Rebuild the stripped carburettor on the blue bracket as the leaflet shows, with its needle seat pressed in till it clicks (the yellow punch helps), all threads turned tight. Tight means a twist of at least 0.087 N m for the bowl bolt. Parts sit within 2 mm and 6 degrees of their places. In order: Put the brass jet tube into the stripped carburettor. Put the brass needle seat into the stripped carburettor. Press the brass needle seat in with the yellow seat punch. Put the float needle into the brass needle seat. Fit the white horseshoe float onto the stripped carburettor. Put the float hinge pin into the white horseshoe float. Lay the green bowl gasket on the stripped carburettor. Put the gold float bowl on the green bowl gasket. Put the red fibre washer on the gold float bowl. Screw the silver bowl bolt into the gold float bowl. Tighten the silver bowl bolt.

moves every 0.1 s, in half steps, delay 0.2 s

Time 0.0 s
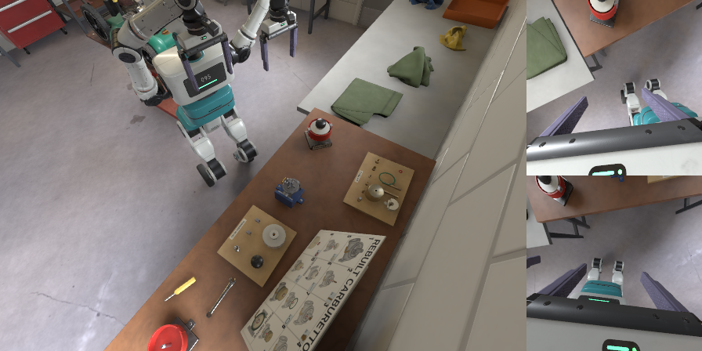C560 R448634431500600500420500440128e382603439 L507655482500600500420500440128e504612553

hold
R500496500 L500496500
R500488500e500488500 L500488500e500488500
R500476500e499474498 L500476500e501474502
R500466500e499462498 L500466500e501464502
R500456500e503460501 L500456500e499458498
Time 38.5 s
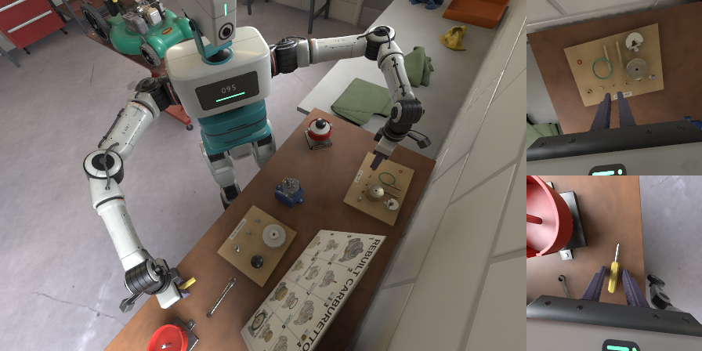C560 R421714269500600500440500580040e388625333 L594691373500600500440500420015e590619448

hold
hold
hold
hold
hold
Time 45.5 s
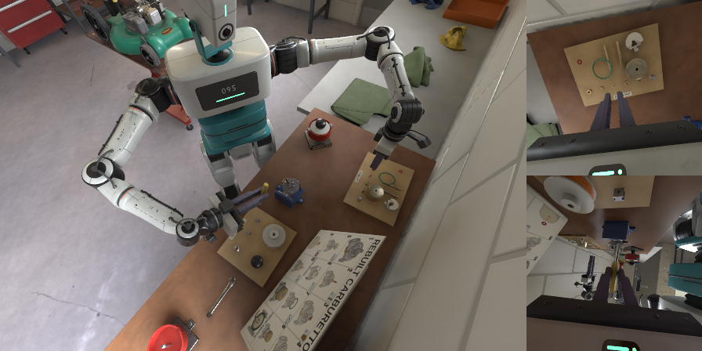C560 R490675336573535558438500578016e379636335 L594691373500600500440500420015e590620448

R404532408468500541500
R404536408468500541500e507450501
R404540405468500541500
R404544405468500541500
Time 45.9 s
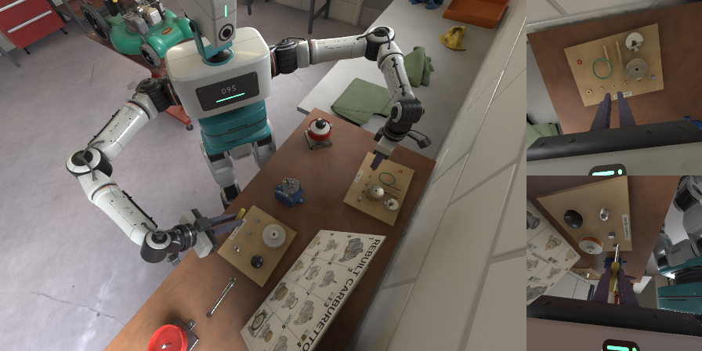C560 R468681315558567546438499579016e376625336 L594691373500600500440500420015e590620448

R405548407468500541500
R406550408469500538500
R407552410469500538500
R410556411471500537500e527498494
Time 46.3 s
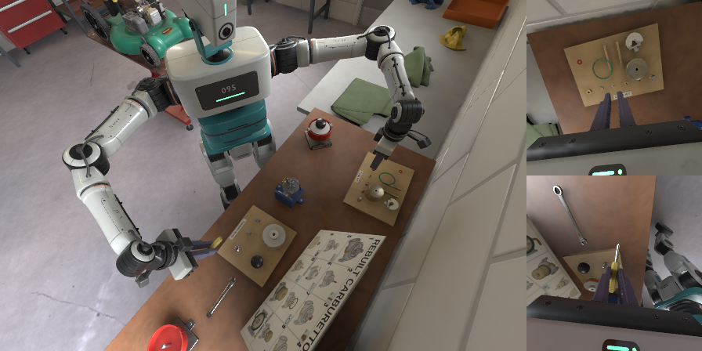C560 R447690294534590527439499579016e379618336 L594691373500600500440500420015e590619448

R415558415473500534500e530504492
R429558428476500527500
R448556445482498522500
R470548467487498514500
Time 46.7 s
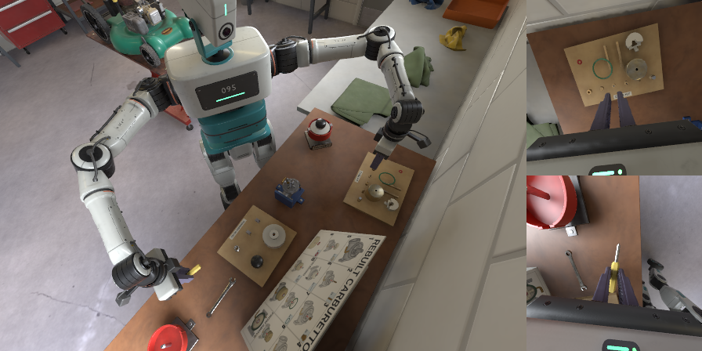C560 R427702276509599508440499580016e384619334 L594691373500600500440500420015e590619448

R488536486493500508500
R498526497
R500522500498500501515
hold
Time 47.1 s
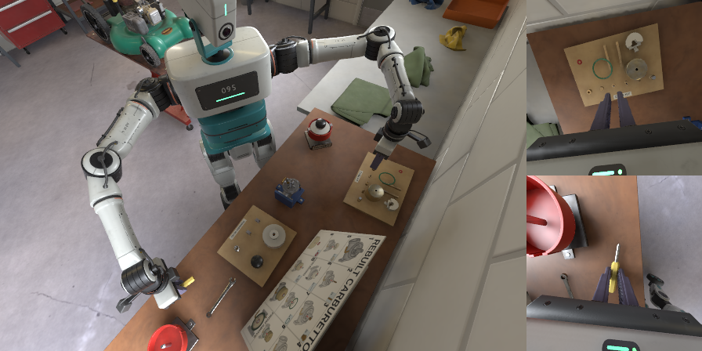C560 R421711269500600501440499580016e388623333 L594691373500600500440500420015e590619448

hold
hold
hold
hold
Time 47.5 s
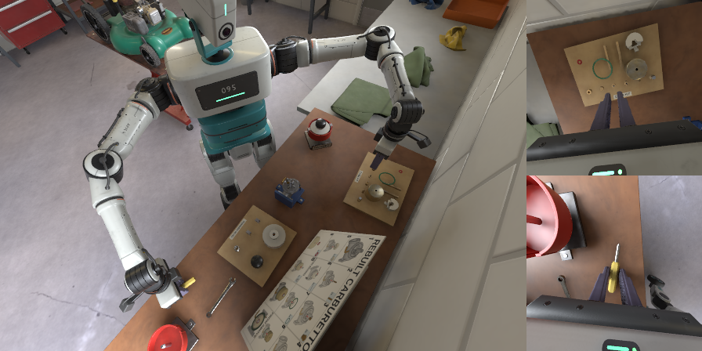C560 R421714269499600500440500580032e388624333 L594691373500600500440500420015e590619448

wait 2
R500486500
R501468502
R497444511
R491426521
